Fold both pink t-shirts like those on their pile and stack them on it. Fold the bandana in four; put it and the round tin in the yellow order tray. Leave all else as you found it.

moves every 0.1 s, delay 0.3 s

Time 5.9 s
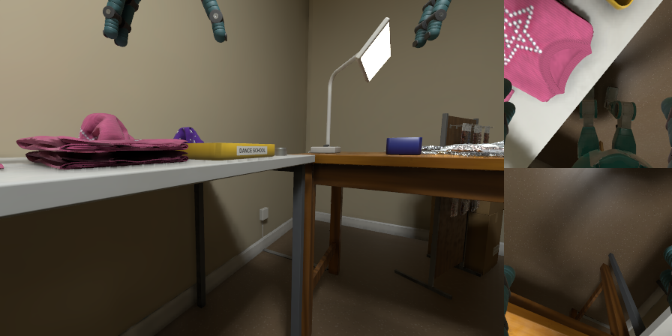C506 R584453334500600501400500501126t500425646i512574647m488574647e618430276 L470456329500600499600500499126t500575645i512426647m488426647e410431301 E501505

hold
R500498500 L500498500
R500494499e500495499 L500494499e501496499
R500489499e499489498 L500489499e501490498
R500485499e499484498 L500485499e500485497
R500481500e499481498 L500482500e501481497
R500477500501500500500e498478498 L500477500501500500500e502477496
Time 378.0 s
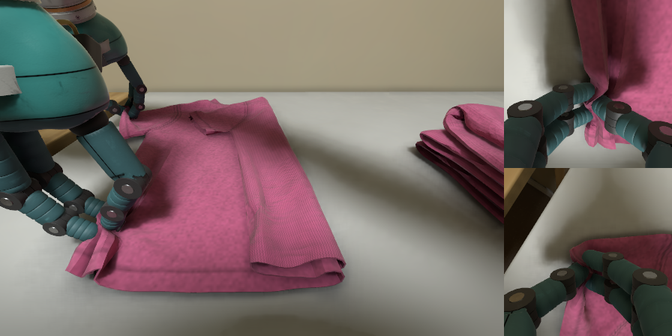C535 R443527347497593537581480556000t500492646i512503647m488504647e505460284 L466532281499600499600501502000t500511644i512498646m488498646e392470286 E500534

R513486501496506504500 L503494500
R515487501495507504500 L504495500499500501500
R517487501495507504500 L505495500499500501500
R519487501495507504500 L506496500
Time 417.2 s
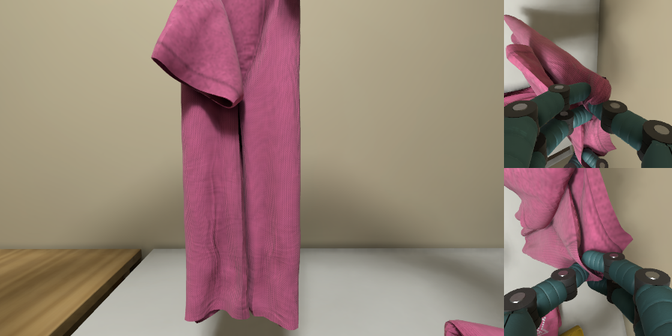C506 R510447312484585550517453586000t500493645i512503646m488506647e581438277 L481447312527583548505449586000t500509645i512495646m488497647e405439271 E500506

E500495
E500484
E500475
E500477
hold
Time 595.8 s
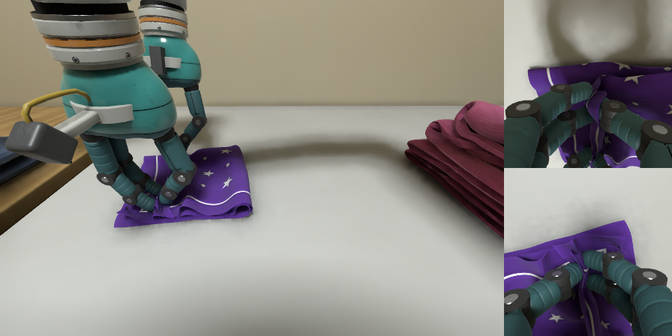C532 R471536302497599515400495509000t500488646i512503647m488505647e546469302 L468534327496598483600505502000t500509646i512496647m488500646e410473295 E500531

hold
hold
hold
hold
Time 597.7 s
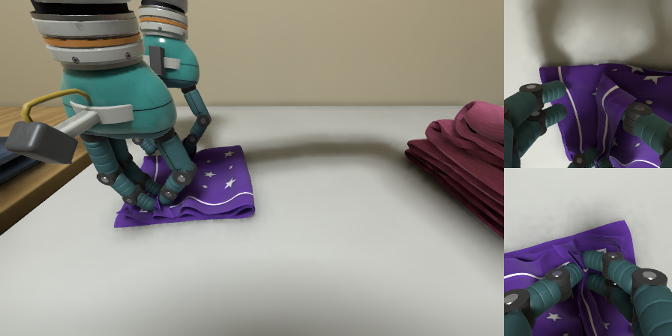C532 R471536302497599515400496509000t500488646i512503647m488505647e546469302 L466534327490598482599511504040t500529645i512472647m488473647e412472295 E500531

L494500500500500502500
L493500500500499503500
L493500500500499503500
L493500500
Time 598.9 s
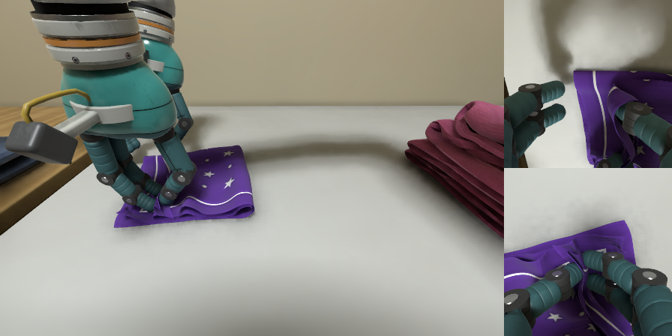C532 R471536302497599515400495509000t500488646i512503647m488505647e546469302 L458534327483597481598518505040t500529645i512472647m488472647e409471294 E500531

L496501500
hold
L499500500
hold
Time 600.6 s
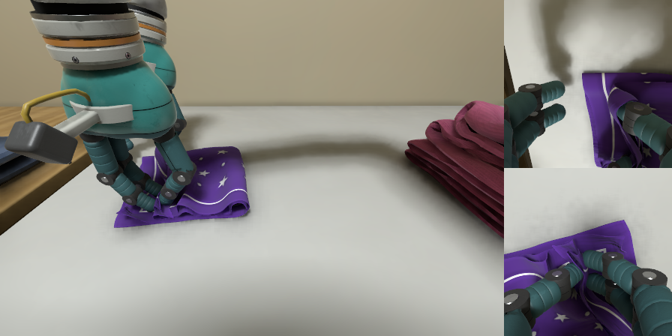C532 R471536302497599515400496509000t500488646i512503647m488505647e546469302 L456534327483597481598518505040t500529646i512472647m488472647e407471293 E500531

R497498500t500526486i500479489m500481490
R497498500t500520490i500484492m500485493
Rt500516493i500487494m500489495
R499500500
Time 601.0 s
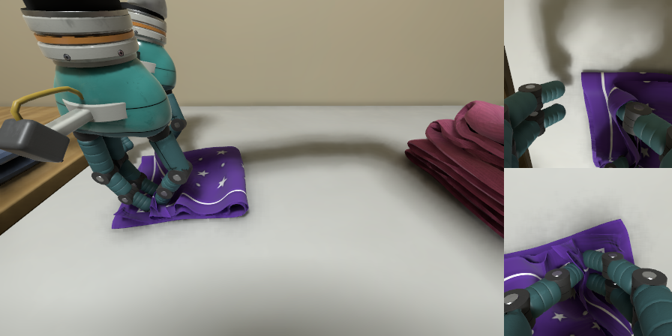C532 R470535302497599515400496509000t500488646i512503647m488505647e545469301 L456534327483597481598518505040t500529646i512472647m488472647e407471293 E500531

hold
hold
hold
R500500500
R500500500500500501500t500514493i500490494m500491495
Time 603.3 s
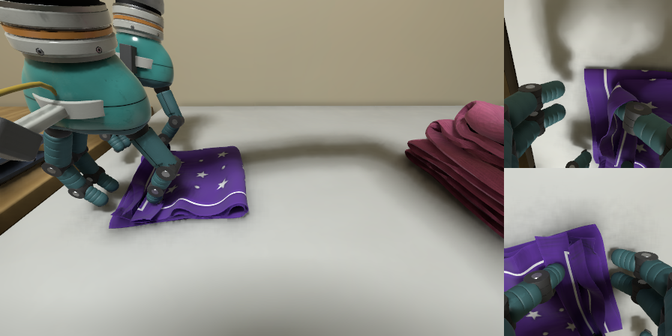C532 R463534302489598517401489501041t500471645i512528646m488528647e543469301 L455533327483597481598518505040t500529646i512472647m488472647e406470293 E500531

R495497499500499501500 L498496500
R495497499500499501500 L498496500
R495497500 L498496501
R495496500 L498496501
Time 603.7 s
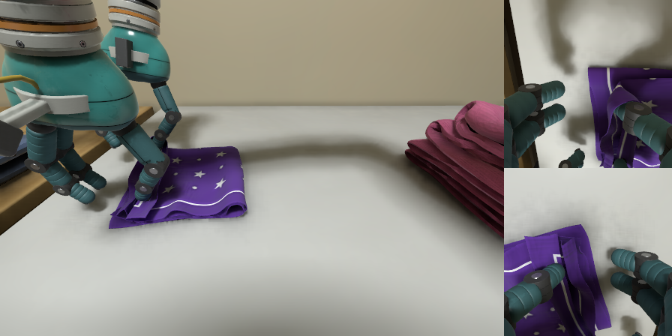C532 R460533301486598518401487499041t500471645i512528646m488528647e542469301 L454531327483597481598518505040t500529646i512472647m488472647e406469293 E500531

R496496500 L498496500
R496496500 L497495500
R496495500 L497494501
R496494499 L497494501e499491500
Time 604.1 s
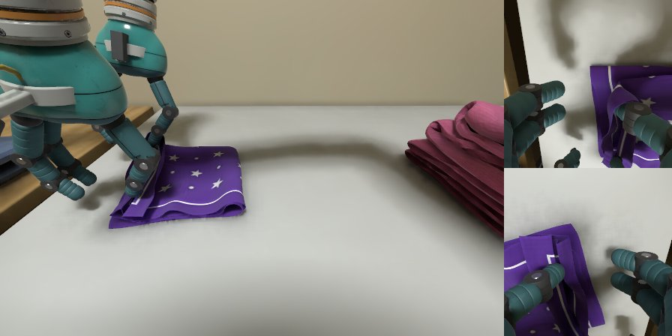C532 R458531301485597517401486498041t500471645i512528646m488528647e540468300 L453529327483597481598518505040t500529646i512472647m488472647e405468293 E500531

R496494500 L497495500e498488500
R496493500 L497494501e498490500
R496493499 L497494501
R496492499 L496493501
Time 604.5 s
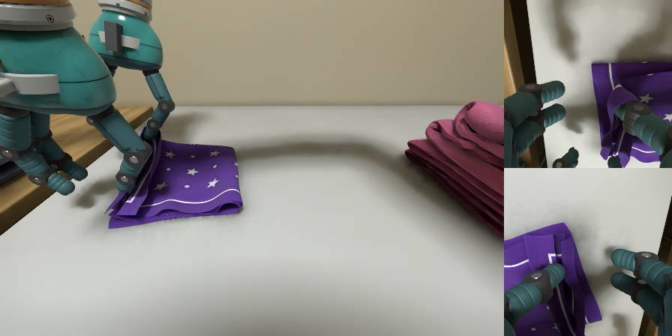C532 R456529301485597517401486498041t500471645i512528646m488528647e539467300 L452527327483597481598518505040t500529646i512472647m488472647e404466292 E500531

R496493500 L496493500
R497494500 L497494500
R498496500
hold
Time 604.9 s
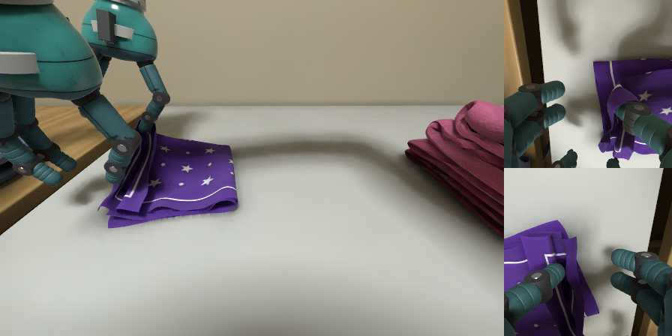C532 R455526301486597517401486498041t500471645i512528646m488528647e537466300 L450524328483597481598518505040t500529646i512472647m488472647e403463292 E500531

hold
hold
hold
hold
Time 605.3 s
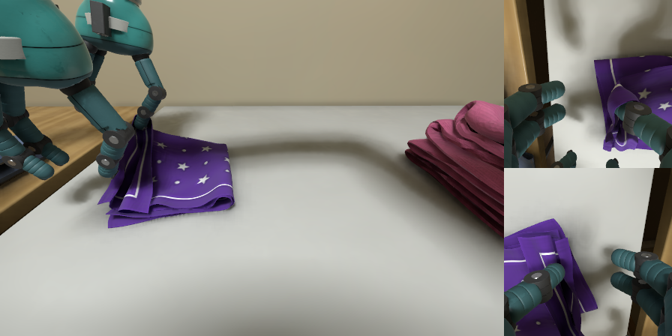C532 R454524301485597517401486498041t500471645i512528646m488528647e536465300 L450523328483597481598518505040t500529646i512472647m488472647e403462292 E500531

R504500500
R509500501500499499500
R513499501499498499500
R516499501499498499500
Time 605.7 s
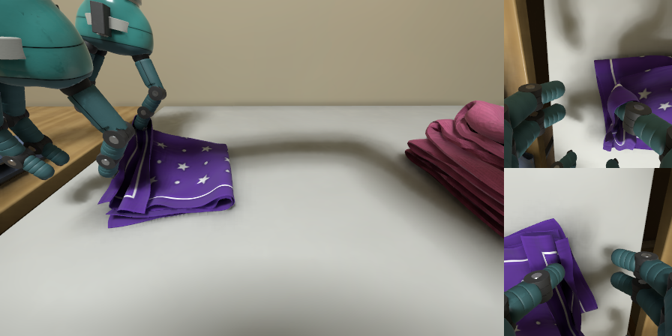C532 R454524301485597517401486498041t500471645i512528646m488528647e536465300 L450523328483597481598518505040t500529646i512472647m488472647e403462292 E500531

R519499502499499499500e517495504
R522499502499498498500
R523499503499498498500
R523500503498498498500
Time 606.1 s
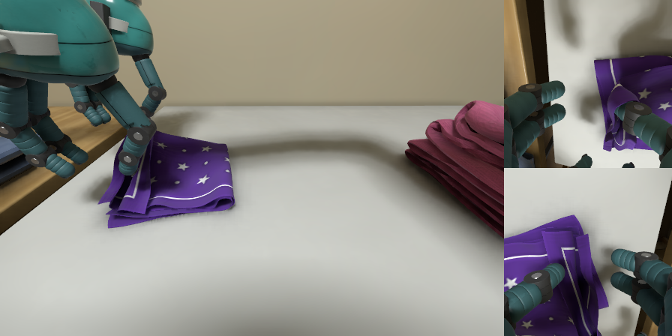C532 R460524301486598516401487496041t500471645i512528646m488528647e541465301 L450523328483597481598518505040t500529646i512472647m488472647e403462292 E500531

R523500505498497498500
R523501508497497498500
R522501511497497498500
R522502515497497498500
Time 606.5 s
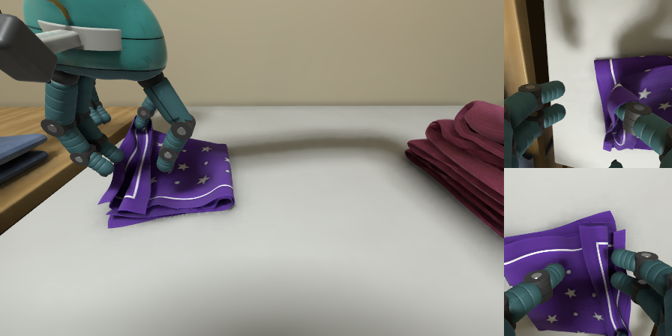C532 R470524303489598514401490493041t500471645i512528646m488528647e550463303 L450523328483597481598518505040t500529646i512472647m488472647e403462292 E500531

R521503517497497498500
R520504518497497498500
R517505518497497498500
R513507517497497499500
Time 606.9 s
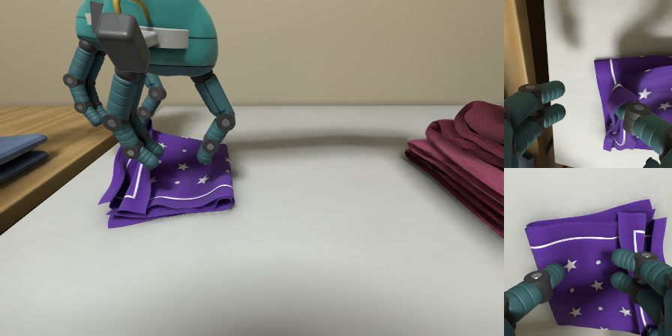C532 R480524308491599509401492488041t500471645i512528646m488528647e559464303 L450523328483597481598518505040t500529646i512472647m488472647e403462292 E500531

R510512516497497499500
R508516514
R504517508499499500500
R501516504
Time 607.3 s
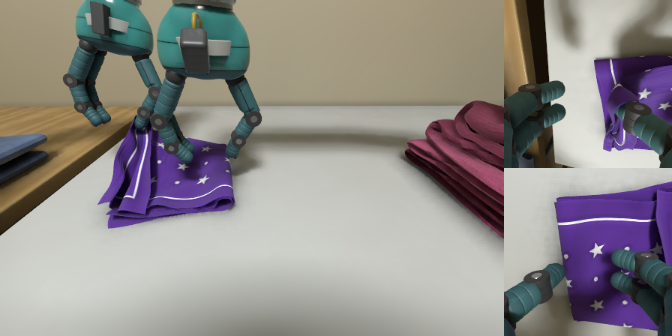C532 R487527316493600504401493484041t500471645i512528646m488528647e564465303 L450523328483597481598518505040t500529646i512472647m488472647e403462292 E500531

R500513501
R500510500500500500500
hold
R500502500
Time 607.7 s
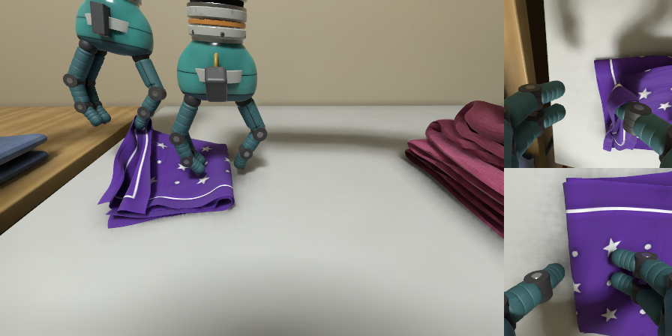C532 R488534319493600503402494483041t500471645i512528646m488528647e565469302 L450523328483597481598518505040t500529646i512472647m488472647e403462292 E500531

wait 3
Rt500504500i500496500m500495500
R499499500
Rt500504500i500496500m500495500
Rt500504500i500496500m500495500
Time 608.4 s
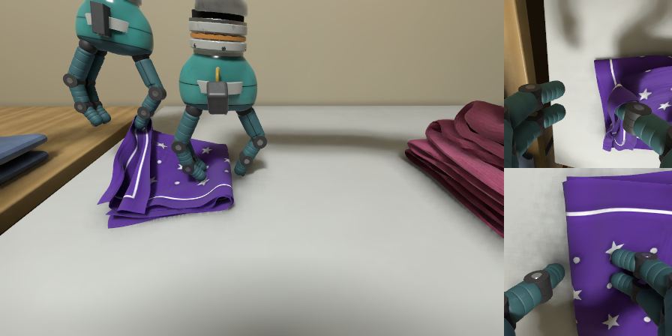C532 R488536319493600502402494483041t500471645i512528646m488528647e565471302 L450523328483597481598518505040t500529646i512472647m488472647e403462292 E500531

Rt500504500i500496500m500495500
Rt500504500i500496500m500495500
Rt500504500i500496500m500495500
Rt500504500i500496500m500495500
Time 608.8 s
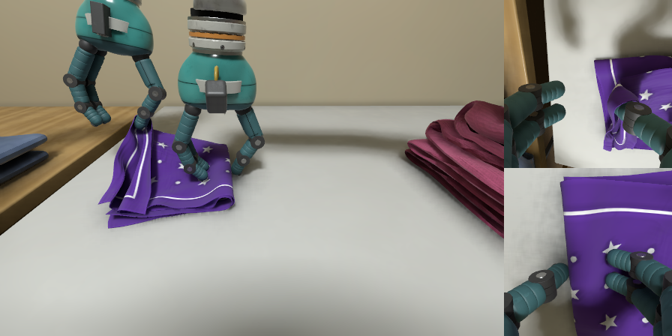C532 R488536319493600502402494483031t500475645i512524646m488522647e565471302 L450523328483597481598518505040t500529646i512472647m488472647e403462292 E500531

Rt500504500i500496500m500495500
Rt500504500i500496500m500495500
Rt500504500i500496500m500495500
Rt500504500i500496500m500495500
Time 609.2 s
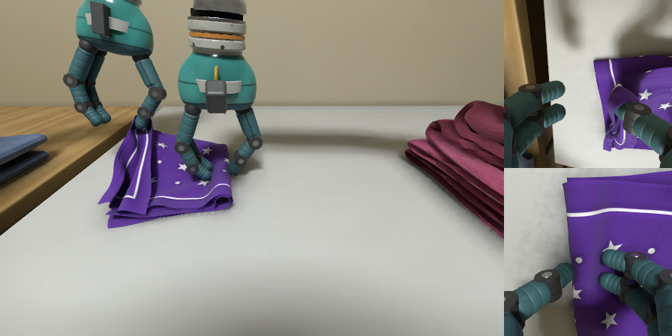C532 R488536319493600502402494483021t500480645i512519646m488517647e565471302 L450523328483597481598518505040t500529646i512472647m488472647e403462292 E500531

Rt500504500i500496500m500495500
Rt500504500i500496500m500495500
Rt500504500i500496500m500494500
Rt500505500i500495500m500494499
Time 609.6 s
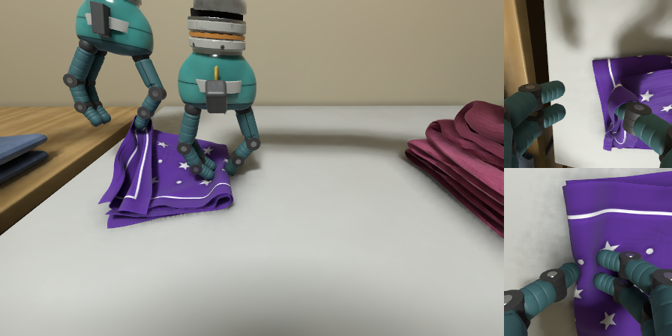C532 R488536319493600502402494483011t500485645i512515646m488511647e565471302 L450523328483597481598518505040t500529646i512472647m488472647e403462292 E500531

Rt500505500i500495500m500493499
Rt500501500i500495500m500492499
Ri500494499m500496498
Rt500501499i500494500m500497498
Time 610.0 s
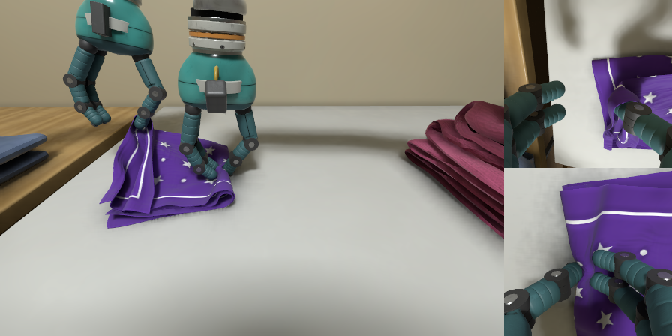C532 R488536319493600502402494483005t500487646i512511647m488508648e565471302 L450523328483597481598518505040t500529646i512472647m488472647e403462292 E500531

Ri500494500
Ri500494500
Rt500509497i500494497m500493497
Rt500520490i500486492m500484492
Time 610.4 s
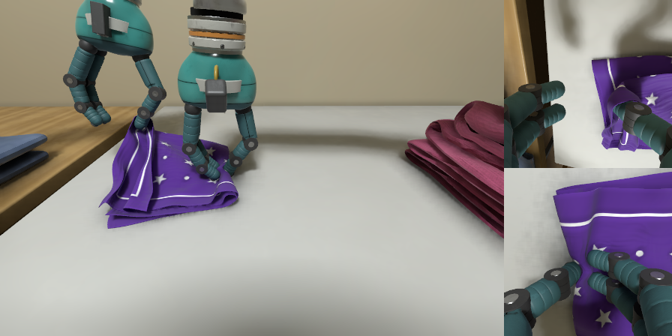C532 R488536319493600503402494483004t500486647i512507647m488507648e565470302 L450523328483597481598518505040t500529646i512472647m488472647e403462292 E500531

Rt500529483i500479487m500477488
Rt500531481i500478486m500475486
R499501500i500479488
R498501499m500477487
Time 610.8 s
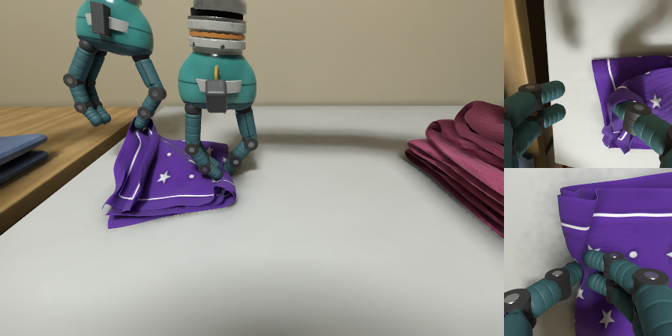C532 R488536319493600502402494483000t500488646i512503647m488505647e565470302 L450523328483597481598518505040t500529646i512472647m488472647e403462292 E500531

R497501499
R497501500
R497501500e497497501
R497501499
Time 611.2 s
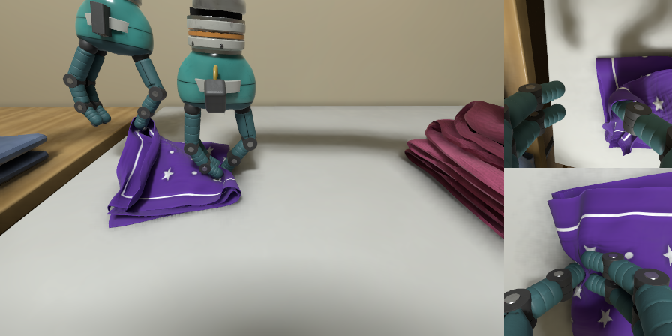C532 R488536319493600502402494483000t500489645i512502646m488504646e565471302 L450523328483597481598518505040t500529646i512472647m488472647e403462292 E500531

R497501499
R497500499
R497501500
R497501500
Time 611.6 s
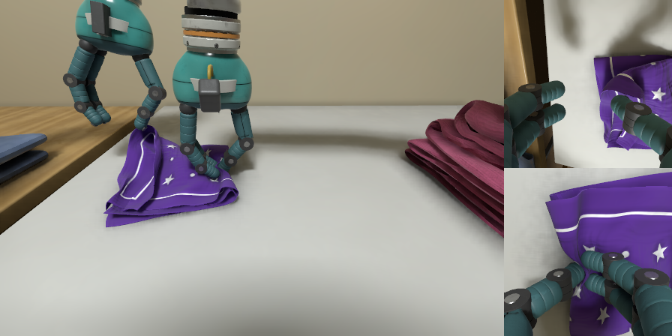C532 R487536319493600503402494483000t500489645i512502646m488504646e563470303 L450523328483597481598518505040t500529646i512472647m488472647e403462292 E500531

R497501499
R497500499
R497500500
R497501500
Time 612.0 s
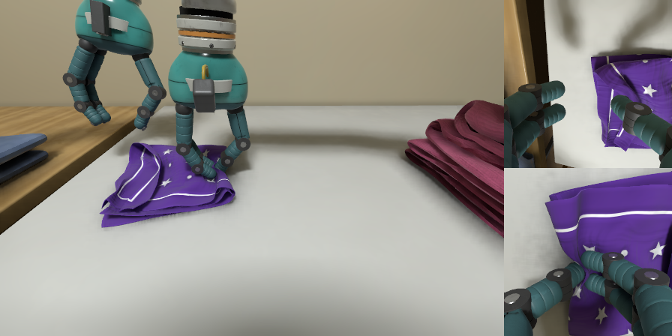C532 R486536318493600502402494483000t500489645i512502646m488504646e562470303 L450522328483597481598518505040t500529646i512472647m488472647e403462292 E500531

R498501499
hold
hold
hold
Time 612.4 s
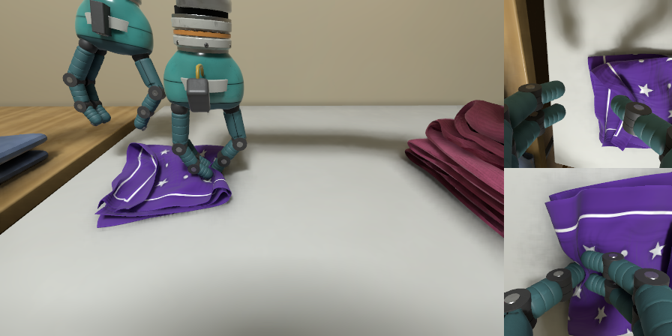C532 R484535318493600502402494483000t500489645i512502646m488504646e561470303 L450523328483597481598518505040t500529646i512472647m488472647e403462292 E500531

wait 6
R500497501
R500492501500500499500
R501487501499501498500
R501484500
R502480500500501498500
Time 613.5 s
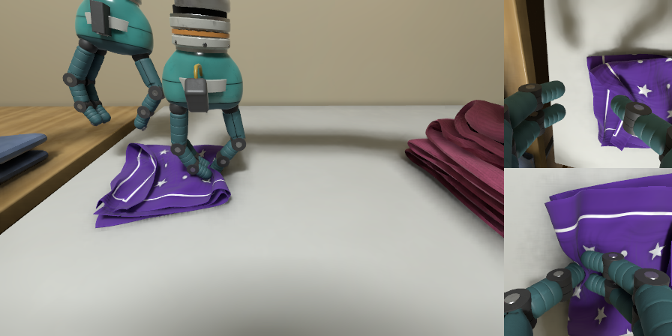C532 R484535318493600502402494483000t500489645i512502646m488504646e561469303 L450523328483597481598518505040t500529646i512472647m488472647e403462292 E500531

R502476501500502498500
R504475502499503498500
R505474502499503498500
R506474502499503498500
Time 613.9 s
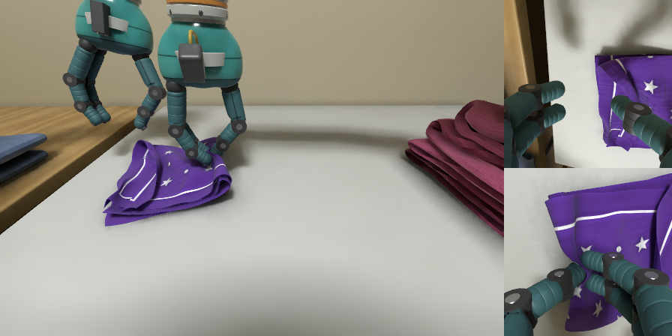C532 R485528318496600502401496484000t500490645i512502646m488504646e560465303 L450522328483597481598518505040t500529646i512472647m488472647e403462292 E500531

R507474502499503498500e504482499
R508474503499503498500
R508474503499503499500
R508476502499504499500
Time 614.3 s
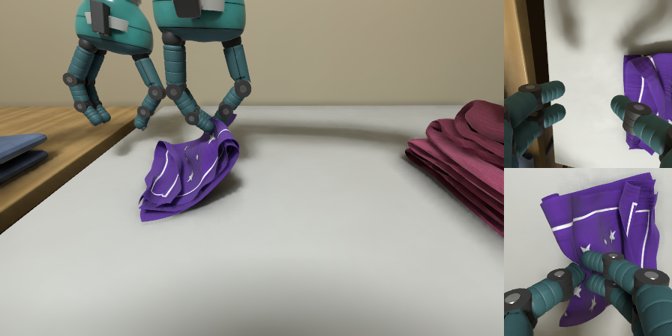C532 R487517319498600501401498488000t500490645i512502646m488504646e561459303 L450522328483597481598518505040t500529646i512472647m488472647e403462292 E500531

R508474502500505499500
R509475502500505500500
R509476502500505500500
R509476502500505500500
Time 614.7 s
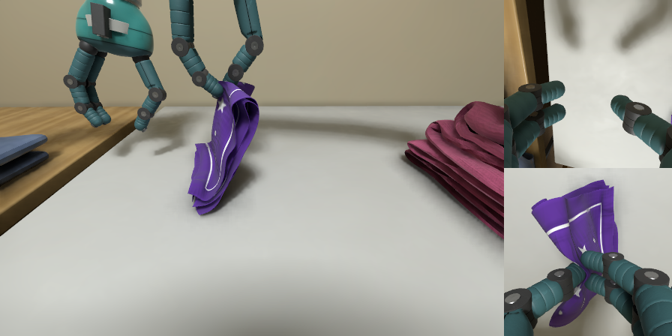C532 R490506320500600500400500494000t500490645i512502646m488504646e563453303 L450523328483597481598518505040t500529646i512472647m488472647e403462292 E500531

R509477502500504500500
R509480502500504499500
R507483502500503499500
R506487501500503500500
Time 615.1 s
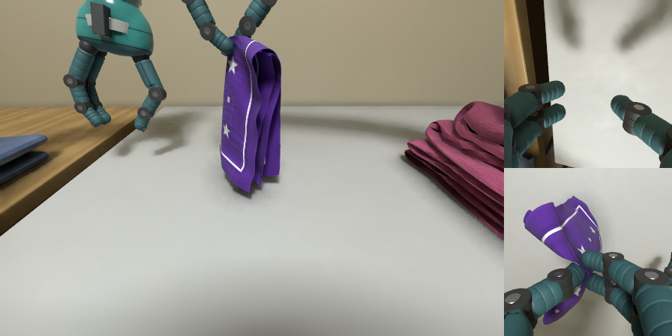C532 R494495320500600500400500501000t500490645i512502646m488504646e566447302 L450523328483597481598518505040t500529646i512472647m488472647e403462292 E500531

R504491501e504492498
R502496501
hold
R500500500
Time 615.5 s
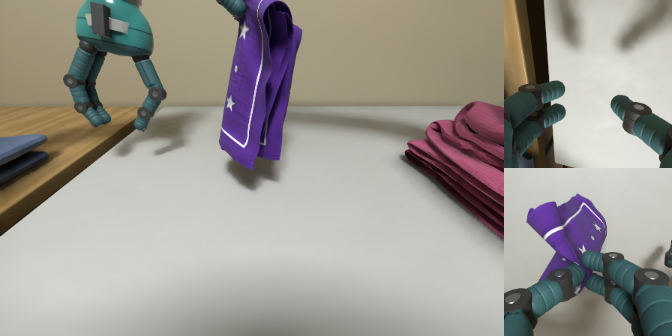C532 R498488321500600500400500507000t500490645i512502646m488504646e568444301 L450523328483597481598518505040t500529646i512472647m488472647e403462292 E500531

hold
hold
hold
hold
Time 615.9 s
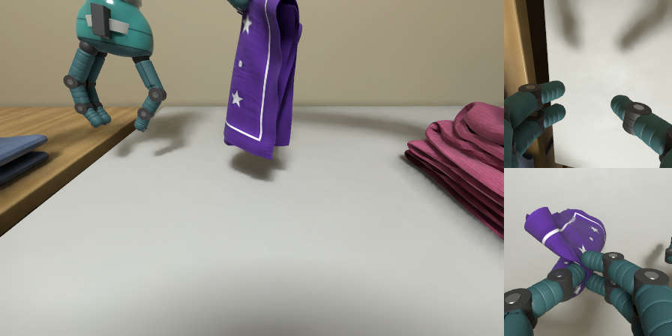C532 R498487321500600500400500507000t500490645i512502646m488504646e568442301 L450523328483597481598518505040t500529646i512472647m488472647e403462292 E500531

hold
hold
hold
hold
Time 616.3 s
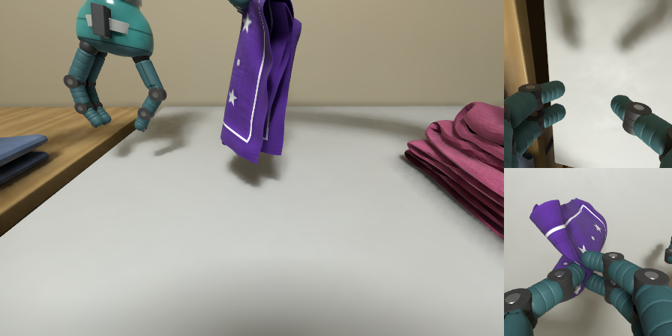C532 R498486321500600500400500507000t500490645i512502646m488504646e568442301 L450523328483597481598518505040t500529646i512472647m488472647e403462292 E500531

hold
hold
hold
hold
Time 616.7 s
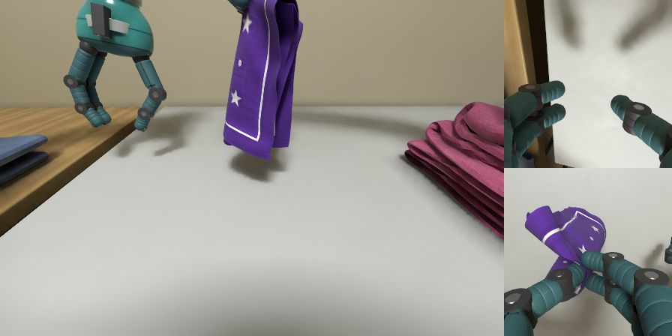C532 R498486321500600500400500507000t500490645i512502646m488504646e568442301 L450523328483597481598518505040t500529646i512472647m488472647e403462292 E500531

hold
hold
hold
hold
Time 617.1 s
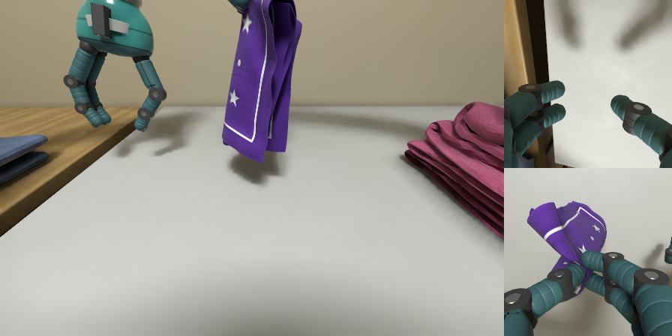C532 R498486321500600500400500507000t500490645i512502646m488504646e568442301 L450523328483597481598518505040t500529646i512472647m488472647e403462292 E500531

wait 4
R502498500500502500500 L500498500
R504495499500503500500 L500496500
R506493499501504500500 L499495499501499500500
R508491499501505500500 L499494498
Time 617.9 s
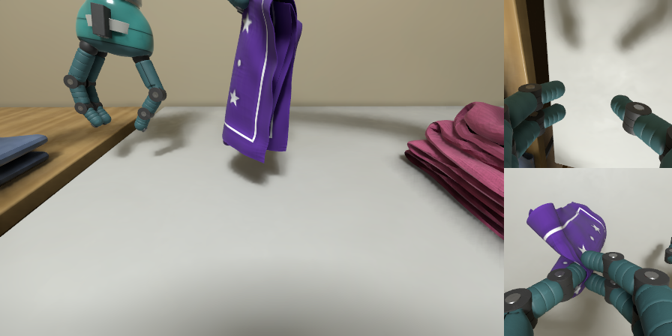C532 R498486321500600500400500507000t500490645i512502646m488504646e568442301 L450523328483597481598518505040t500529646i512472647m488472647e403462292 E500531

R509490498501507500500 L499493498502499499500
R509489498501507500500 L499492497502499499500
R511487498501508500500 L498491497501499499500
R512486497501509500500 L498490496502498499500
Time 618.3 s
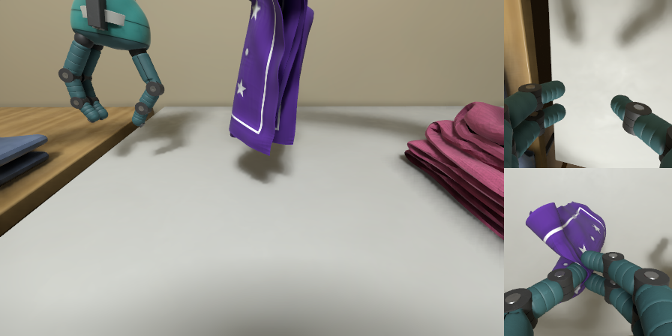C532 R501483321500600501401500514000t500490645i512502646m488504646e571441300 L449521327483597482598518506040t500529646i512472647m488472647e402461291 E500531

R514485497501510500500 L498489496502498499500
R515485497501511500500 L498488495502498498500
R516486496502511500500 L498488495502498498500
R517487495502512500500e517484490 L498488494502498499500
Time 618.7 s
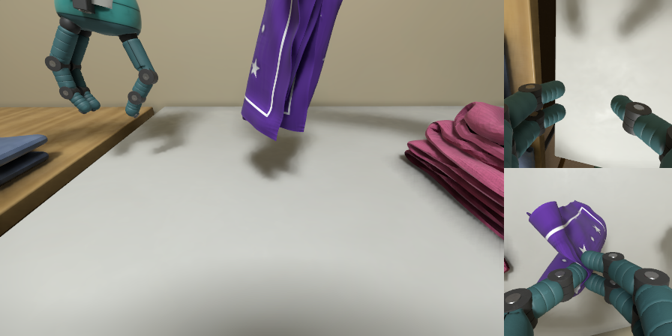C532 R506477320500600503404499527000t500491645i512502646m488504646e575438299 L449517326485598484598516509040t500529646i512472647m488472647e399459290 E500531

R517489496502512500500t500528483e517480488 L497488494503498499500
R517491495501512500500e517486489 L497489493503498499500
R517492495501512501500e517493491 L497490493502497498500
R518494495501512501500e518496492 L498490493502497498500
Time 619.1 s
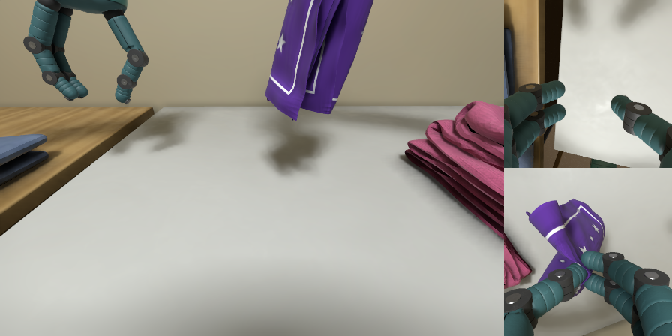C532 R513471318500600506410497543000t500491645i512502646m488503646e582433296 L448511324488598487598514512040t500529646i512472647m488472647e396456287 E500531

R518496494501512501500e517498492 L497492492502497499500
R517494494501512501500e517496490 L497491492502497499500e495496496
R517494494501512501500 L496491492502496499500e491495493
R518495493501512501500 L496491491503496499500
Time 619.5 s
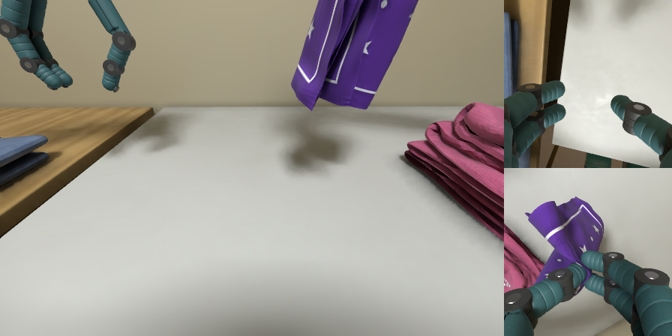C532 R521469316500600508419495559000t500491645i512502646m488503646e589429291 L447507320491599491598511517040t500529646i512472647m488472647e392454284 E500531

R518493493501512501500 L497489491503496499500
R518496493500512501500 L497492490502497498500
R518497493501512501500 L497492490502497498500
R518497493501513501500 L496492490502496499500
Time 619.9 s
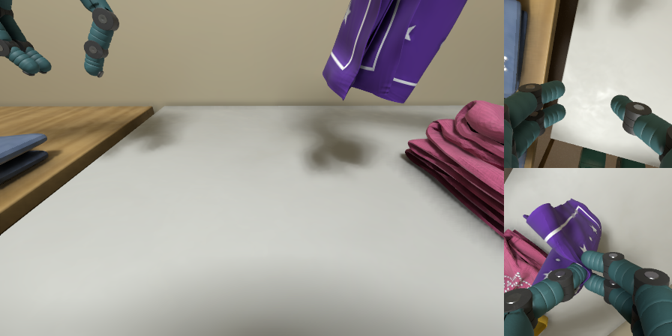C532 R529466313499599510432492573000t500491645i512502646m488503646e597427287 L445502317492600495597509523040t500529646i512472647m488472647e388451281 E500531

R518497492501513501500 L496492489502496499500
R519497492501512500500 L496492489502497499500
R519498492501512500500 L496492489502497499500
R519499493501512501500 L496492489503496499500
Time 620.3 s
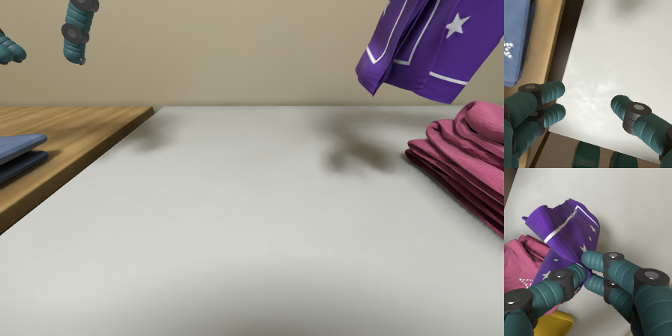C532 R537464310499599512447490584000t500491645i512502646m488503646e604426281 L444499312495600498596506529040t500529646i512472647m488472647e384449277 E500531

R520500493500512502500 L496493488503496498500
R521500493500512501500 L496494487502497498500
R520500493500512501500 L496494487502497499500
R520499493500511501500 L496495488502496499500
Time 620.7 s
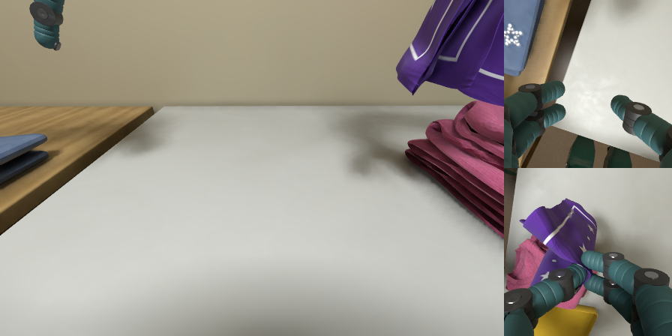C532 R545464307500599513463487592000t500491645i512502646m488503646e611426275 L442496307496600502594503534040t500529646i512472647m488472647e380446272 E500531

R519500493500510501500 L497495489502497499500
R518500494500510501500 L497496489501498499500
R515500495500509501500 L496496490501498499500
R514500496500507501500 L497497491501498499500
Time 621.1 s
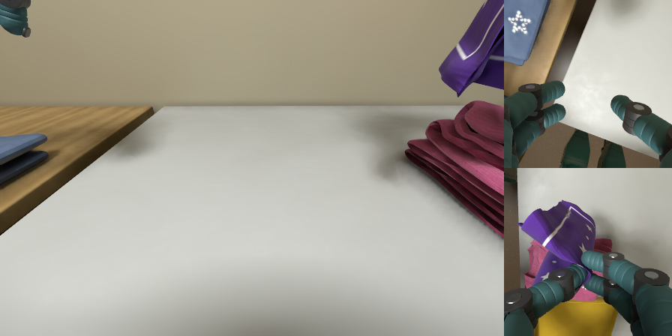C532 R554463304500599514480487597000t500491645i512502646m488503646e618427268 L441493302498600505592500539040t500529646i512472647m488472647e377444266 E500531

R512500496500506501500 L497498492501498499500
R511500497500506501500 L498498493501498500500
R509500497500505500500 L498498495501498500500
R506500498499503500500 L499499496
